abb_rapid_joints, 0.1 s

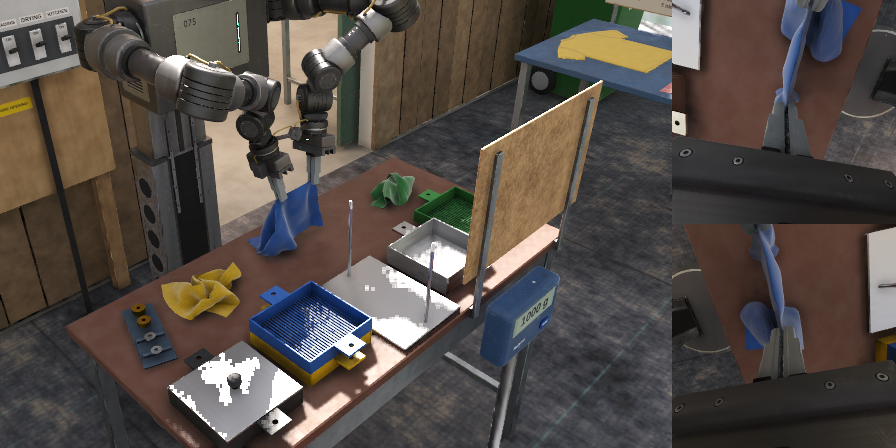R joints 92 4 -113 123 -64 -24 115, 381 -18 148, 16 18 -97, 99 0 17, 2. L joints 101 11 -129 131 -47 -27 108, 382 94 149, 16 -19 -97, -99 0 -17, 2. Torso joints 827. Base. Camera 1512 -998 1049, -58 60 -55, 72 70 1
T_ROB_R: MoveAbsJ [91.8,3.8,-113.1,123.5,-64.0,-24.2,114.7], vmax, fine, tool0;
T_ROB_R: g_MoveTo 2.1;
T_ROB_L: MoveAbsJ [100.9,11.0,-128.8,131.4,-47.0,-27.2,108.1], vmax, fine, tool0;
T_ROB_L: g_MoveTo 2.1;
Set_torso [826.6];
Set_base [0.0,0.0,0.0];

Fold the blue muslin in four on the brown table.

T_ROB_R: MoveAbsJ [89.2,6.1,-113.4,118.2,-61.0,-22.4,107.0], vmax, fine, tool0;
T_ROB_R: g_MoveTo 0.0;
T_ROB_L: MoveAbsJ [96.0,14.8,-125.5,125.9,-48.8,-23.9,101.4], vmax, fine, tool0;
T_ROB_L: g_MoveTo 0.0;
Set_torso [828.3];
